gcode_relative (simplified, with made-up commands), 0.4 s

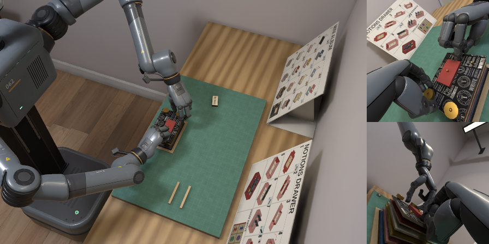R 571 111 90, 27 76 -59, 20 55 81, 0, tips 23 44 80, 23 38 119, 6 44 75, -13 41 66. L 584 215 94, -1 1 -100, -86 52 1, 29, tips 17 -24 124, 26 -70 125, 6 -69 124, -13 -40 66. Base. Camera 920 -566 1205, -22 55 -81, 93 38 0

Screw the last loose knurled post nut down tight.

T1 G91 G1 X0.0 Y0.0 Z0.0 A0.0 B0.0 C0.0 S0.5
T2 G91 G1 X0.7 Y-1.0 Z0.2 A0.2 B-0.5 C34.3 S28.7
